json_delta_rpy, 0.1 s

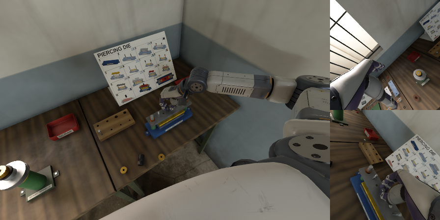R 490 -213 974, -3 3 -100, 76 65 0, 3, tips 15 37 124, 24 58 125, 7 54 125, -10 42 58, -22 41 53. L 357 514 1380, 0 0 -100, -100 0 0, 96, tips 15 12 123, 21 -106 124, 4 -106 125, -13 -107 122, -28 -104 102. Base. Head -24 53. Camera 117 -30 1514, 55 -24 -80, -41 -91 0

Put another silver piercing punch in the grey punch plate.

{"right": {"position": {"x": 0.1, "y": 0.0, "z": -2.1}, "grip": 0.00}}
